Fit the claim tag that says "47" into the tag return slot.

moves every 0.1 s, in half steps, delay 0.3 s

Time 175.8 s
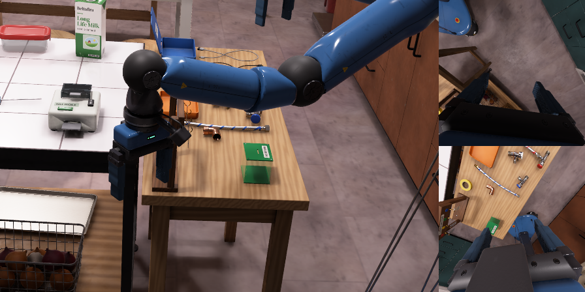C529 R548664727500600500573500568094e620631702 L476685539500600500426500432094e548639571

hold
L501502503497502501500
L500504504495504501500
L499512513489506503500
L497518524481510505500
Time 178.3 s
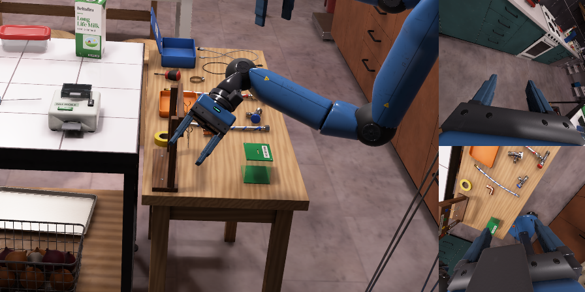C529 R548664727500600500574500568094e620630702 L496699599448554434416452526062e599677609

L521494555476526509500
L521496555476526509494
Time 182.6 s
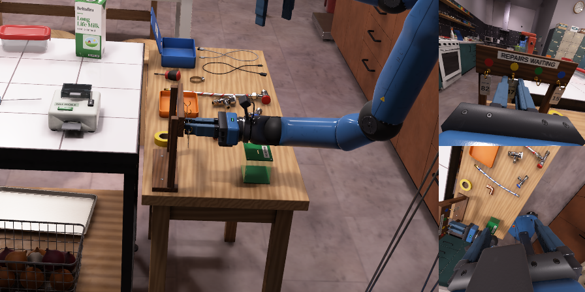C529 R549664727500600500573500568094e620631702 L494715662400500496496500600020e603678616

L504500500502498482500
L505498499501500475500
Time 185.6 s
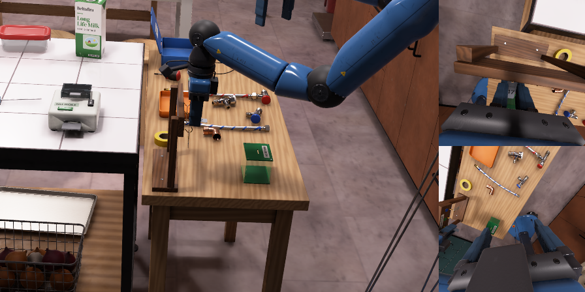C529 R548664727500600500574500568094e620631702 L500713663499600500495500600020e572664626

L500494500500500493500
L498494499
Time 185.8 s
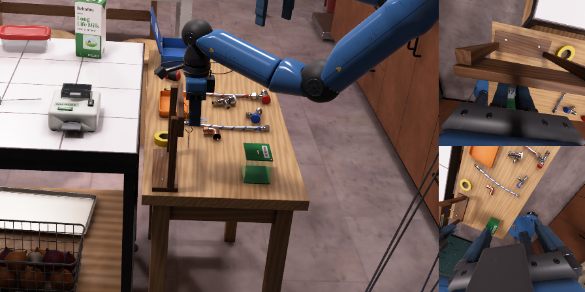C529 R548664727500600500573500568094e620631702 L500712663505600500495500600020e569662627

L498494499
L500494500
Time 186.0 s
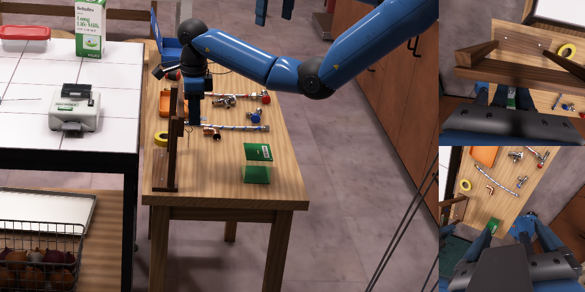C529 R548664727500600500574500568094e620631702 L500712663509600501495500600020e567660627

L500492500
L502490501
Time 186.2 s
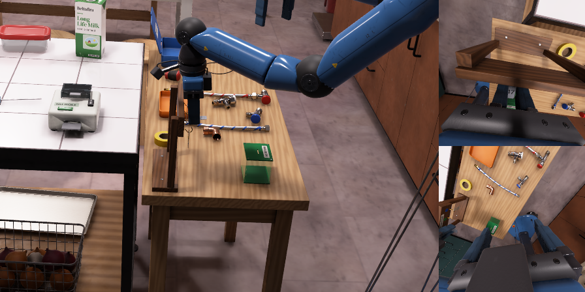C529 R548664727500600500574500568094e620631702 L500711663510599501495500600020e566659627

L507490500501500505500
L516494500500500512500
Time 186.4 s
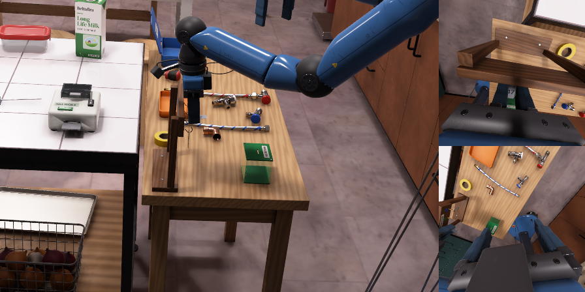C529 R548664727500600500574500568094e620631702 L500711663510600501495500600020e565659627

L525500501497500520500
L530502504498500527500
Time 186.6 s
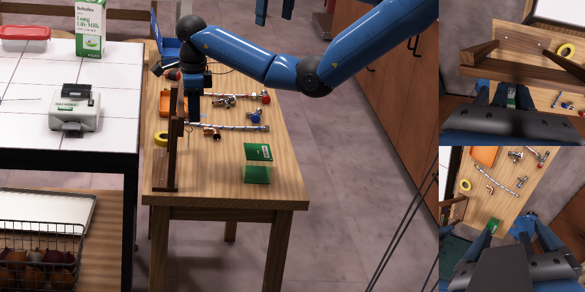C529 R548664727500600500574500568094e620631702 L500709663509600501495500600020e565659627

L532506505497500531500
L531510507497500536500
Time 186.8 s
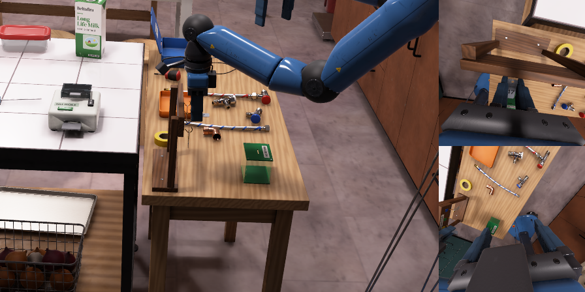C529 R548664727500600500574500568094e620631702 L502709663503600501495500600020e569662626

L531512507498500538500
L529510506499500537500
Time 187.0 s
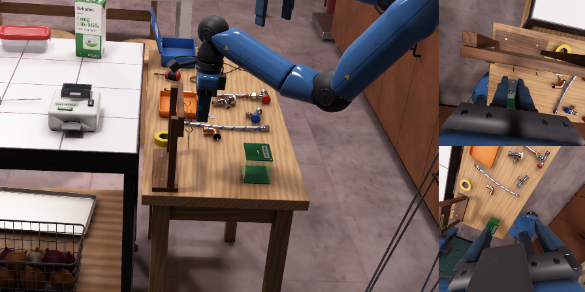C529 R548664727500600500574500568094e620631702 L505710663492600500495500600020e576666625

L529510506499500537500
L529510506498500538500
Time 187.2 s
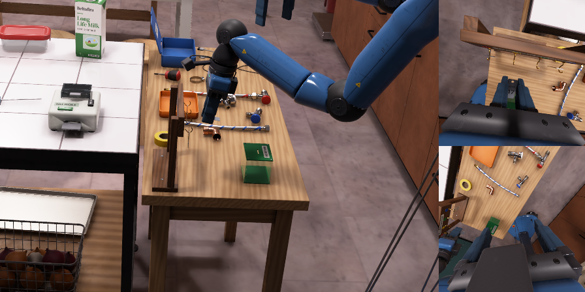C529 R549664727500600500574500568094e620631702 L509711664479598499495500600020e584671623

L531510507498500538500
L530508509498500538500
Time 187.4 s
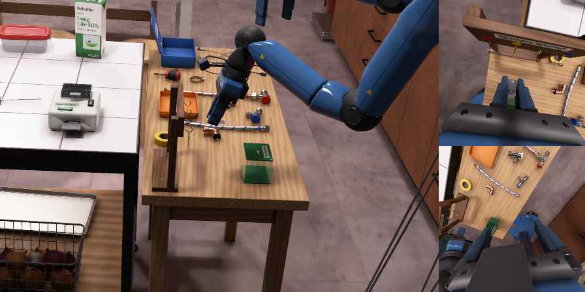C529 R549664727500600500574500568094e620631702 L512712665465594498495500600020e593674620

L531508507498500538500
L531508507499500537500
